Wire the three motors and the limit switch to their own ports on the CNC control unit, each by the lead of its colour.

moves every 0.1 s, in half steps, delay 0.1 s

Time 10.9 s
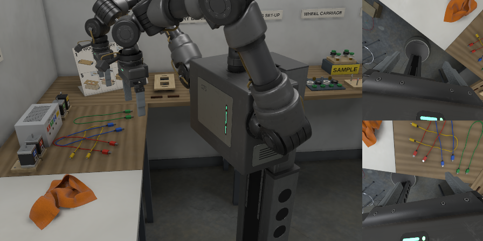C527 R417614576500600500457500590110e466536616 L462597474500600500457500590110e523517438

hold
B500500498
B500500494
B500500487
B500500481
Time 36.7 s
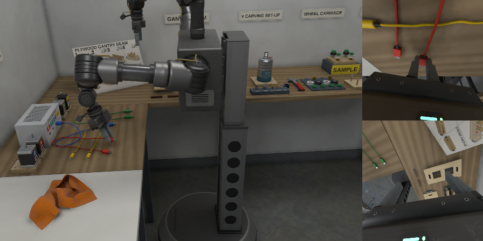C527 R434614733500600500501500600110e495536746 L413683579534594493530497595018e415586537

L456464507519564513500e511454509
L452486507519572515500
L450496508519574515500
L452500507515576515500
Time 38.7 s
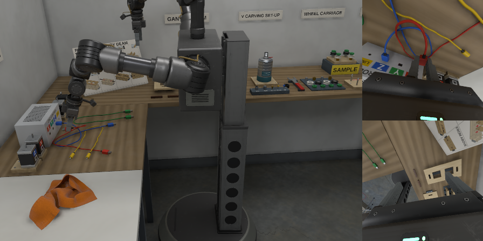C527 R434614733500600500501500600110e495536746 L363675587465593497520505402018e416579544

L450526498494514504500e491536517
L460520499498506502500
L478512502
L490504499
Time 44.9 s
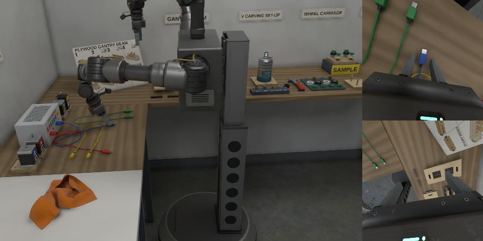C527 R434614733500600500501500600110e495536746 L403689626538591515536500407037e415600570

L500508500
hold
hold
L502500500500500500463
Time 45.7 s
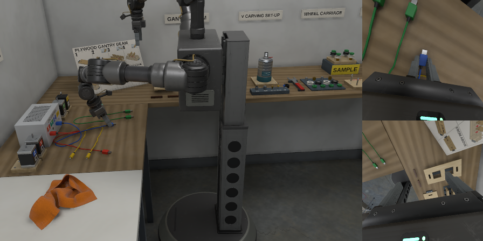C527 R434614733500600500501500600110e495536746 L403690626538591515536500407018e415602571

hold
L497482492498494500500
L493460484494488500500
L484436471488476503500
L479428459484464505500
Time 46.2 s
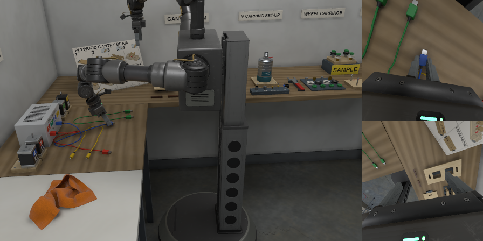C527 R434614733500600500501500600110e495536746 L403687624537592514540499408018e414600568

L472440444481450509500e495446436
L471464432477440510500e497458432
L466484422477430510500e499470428
L464496418479426512500e501480430
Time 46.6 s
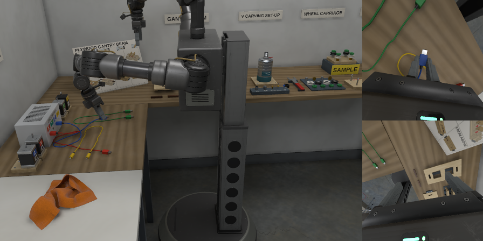C527 R434614733500600500501500600110e495536746 L398675614527595512568490427018e414590557

L462500417481424513500e503486428
L464500416483424513500
L464500416485422515500
L464502418487424515500e509496435
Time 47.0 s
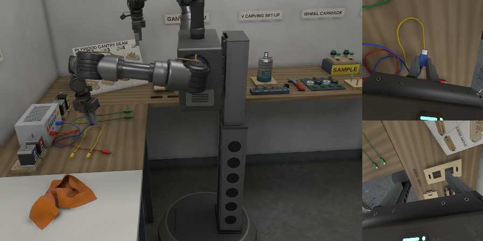C527 R434614733500600500501500600110e495536746 L390674597512599510596491474018e414587541

L462500417491422517500e513486435
L464500416495420516500e515490435
L464500418499422518500
L464500416501422518500
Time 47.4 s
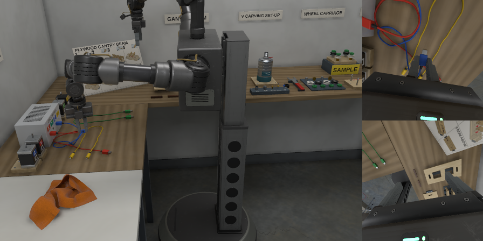C527 R434614733500600500501500600110e495536746 L382675580497600506596501529018e417586528

L464500418505424520500
L464502418507422520500
L464502418509424519500e524514438
L464500418514424521500e526514440
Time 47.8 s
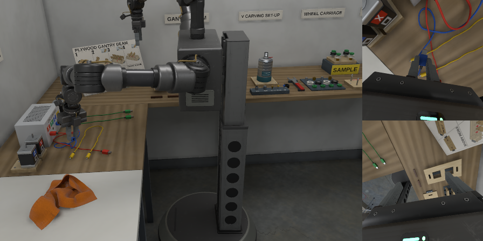C527 R434614733500600500501500600110e495536746 L375675563481598503565511575018e421589513

L464500422516428521500e528514442
L467502426518432521500e528524444
L463506434515442517500e523530456
L458512449513456513500
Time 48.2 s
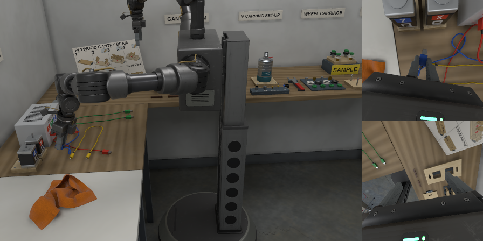C527 R434614733500600500501500600110e495536746 L367675547466594499517507598018e426592501

L452520467509474509500
L449522484504488506500
L464520495
L478512500
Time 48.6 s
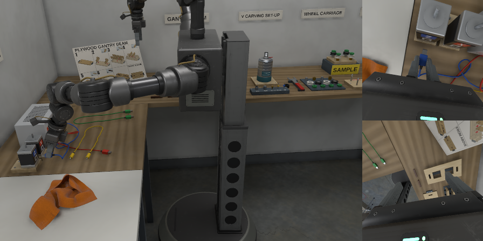C527 R434614732500600500501500600110e496536746 L358679539460592498495500600018e427598499

L490506501500500502500
hold
L500500500
hold
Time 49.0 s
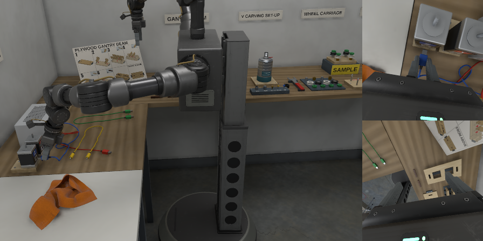C527 R434614733500600500501500600110e496536746 L355681538459591498494500600018e426600501

hold
L494500500500498500500
L488500499
L484500499
L482500499
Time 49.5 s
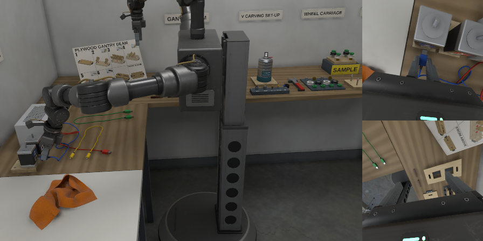C527 R434614733500600500501500600110e495536746 L354681538460591498493500600018e425600502

L482500499
L482500497500498502500
L476500498500498504500
L472500498498500506500
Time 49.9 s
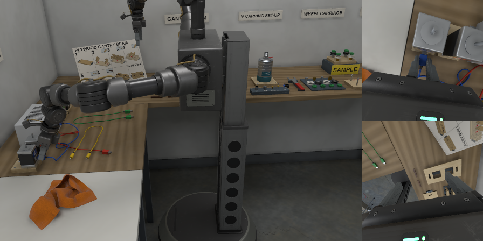C527 R434614733500600500501500600110e495536746 L351681538460592497493500600018e424600504

L468500496499500508500
L462500497
L466500496501498510500
L468500496501498510500
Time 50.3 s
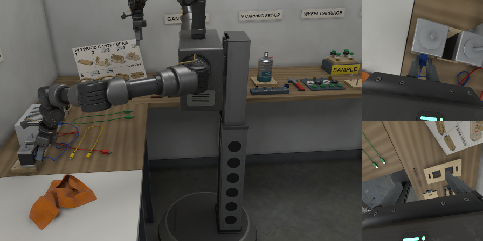C527 R435614733500600500501500600110e495536746 L349681538460591497494500600018e424601505

L476500496501498508500
L486500497500498504500
L496500498500498502500e506490494
L504500500
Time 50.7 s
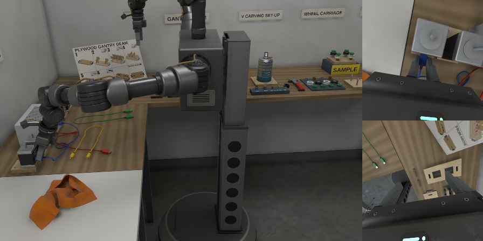C527 R435614733500600500501500600110e496536746 L349681538459591497494500600018e424601505

L504500500
hold
L504500500
hold
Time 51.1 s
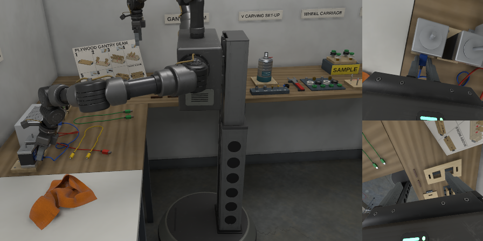C527 R434614733500600500501500600110e495536747 L349681538459591497493500600018e424600504

L500500500
hold
R500500498
hold
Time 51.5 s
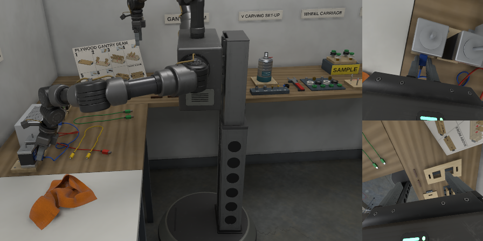C527 R434614733500600500501500600110e495536747 L349681538458591497493500600018e424600504

L502500498500500500519
hold
hold
R502498502 L500498502
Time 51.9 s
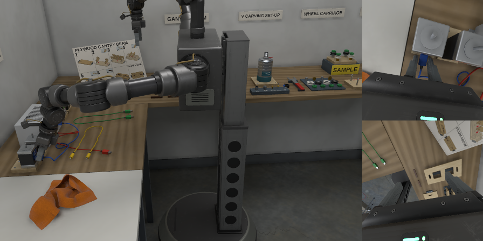C527 R434614732500600500501500600110e495536746 L350681538458591497493500600032e424600504

hold
L510486503
L522470500500500498500
L538450505492508497500
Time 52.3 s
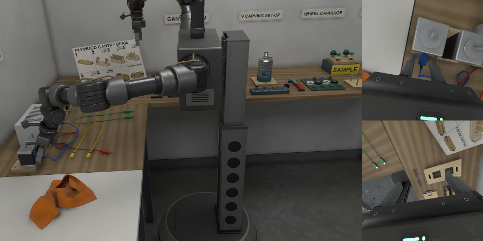C527 R434614733500600500501500600110e495536747 L350680538459591497493500600037e424599504

L551440512481520493494
L548456523467536488500e487444535
L536486529455548481500e471442572
L527506534450556478500e465452593
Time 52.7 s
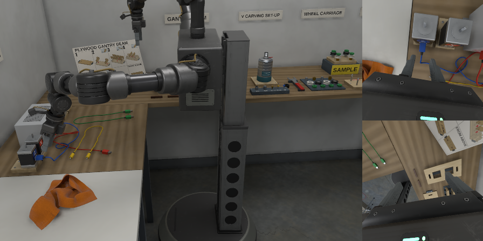C527 R434614732500600500501500600110e495536747 L359670541462592491507512599031e425591504

L525510534450558474500e467456605
R498500498 L526510530452556469500e472470606
L528508530452556467500e476480610
L528508532455556465500e482482614
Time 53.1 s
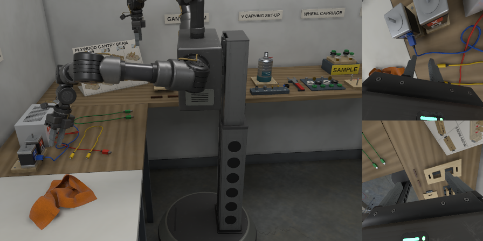C527 R434614733500600500501500600110e495536746 L364671548471592472549539578031e418582525

L527508534457556461500e487488619
R502500502 L525508534459554459500e495490623
L527510534461552457500e501498624
R502500500 L526508532463552455500
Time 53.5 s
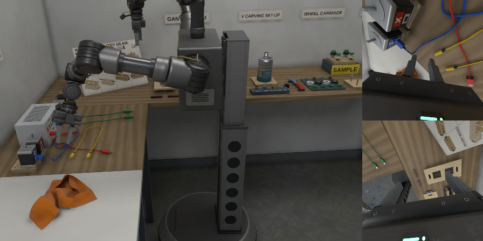C527 R434614733500600500501500600110e495536746 L370673554481587454584539538031e415579548

L524508530465548454500
L522508526471540458500
L518508521477532464500
L511504513484520475500
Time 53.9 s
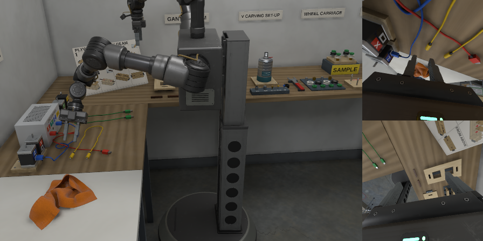C527 R434614733500600500501500600110e495536747 L375675561489578439599514499031e417583570

L507502508491512487500
L502500504496506494500
hold
hold
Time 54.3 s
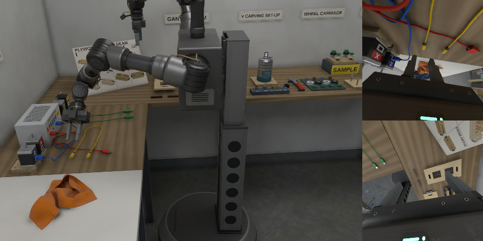C527 R434614733500600500501500600110e495536747 L377676563491574434599501488031e418587577

hold
L501514492500498500500
L499526482
L498540474500496498500
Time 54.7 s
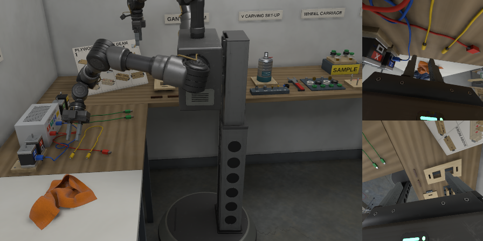C527 R434614733500600500501500600110e495536747 L377677562492574433599501488031e418588577

L496546470500496500500
L496548476500496500500
L497540482
L499528490
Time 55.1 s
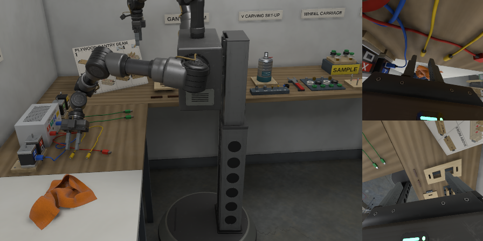C527 R434614733500600500501500600110e495536747 L376686557494574433600500491031e416595575

L502516494
L500508498
hold
hold
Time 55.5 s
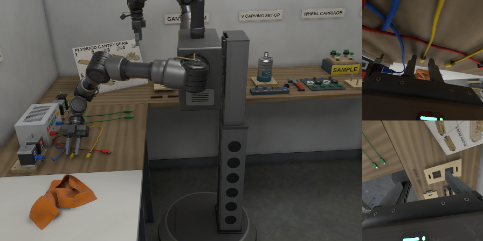C527 R434614733500600500501500600110e495536747 L376690556494574433600500491031e416599574

L500500500500500500469
hold
hold
hold
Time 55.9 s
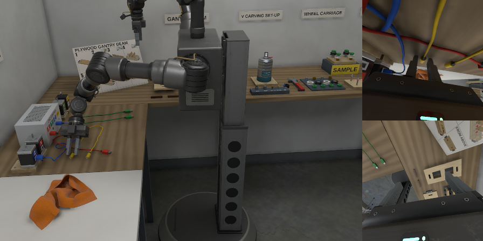C527 R434614733500600500501500600110e495536747 L376690556494574433600500491017e416599574

hold
hold
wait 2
L500482504502502500500
L497462510504506498500
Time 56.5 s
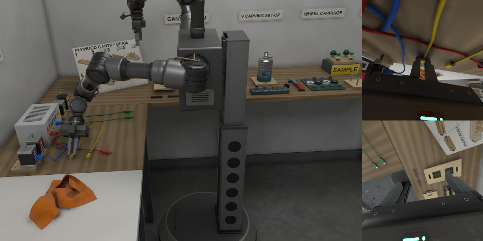C527 R434614733500600500501500600110e495536747 L376690556494574433600500491012e416599574

L491438521506512498500
L491426537508520495500
L485434563512536493500
L480456586516550493500
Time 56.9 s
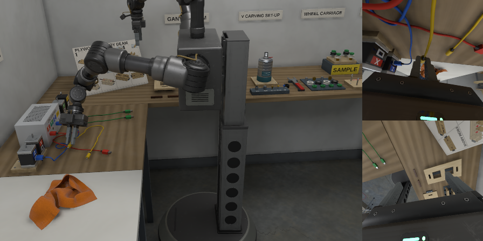C527 R434614733500600500501500600110e495536747 L374677562488577438598498480012e416588572

L473480604516562495500
L472494614514568497500
L473500620510572499500e505492510
L473500620508572503500e498508498
